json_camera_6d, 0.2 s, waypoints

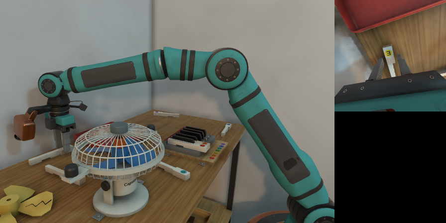R -375 125 816, -3 96 27, 82 17 -54, 38. Camera 373, 2 -96 -27
{"arm": {"position": [-0.375, 0.125, 0.816], "rotation": [0.567, -0.206, 0.798, 0.823, 0.171, -0.541], "gripper": 0.038}}

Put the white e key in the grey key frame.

{"arm": {"position": [-0.374, 0.126, 0.816], "rotation": [0.567, -0.205, 0.798, 0.823, 0.171, -0.541], "gripper": 0.038}}
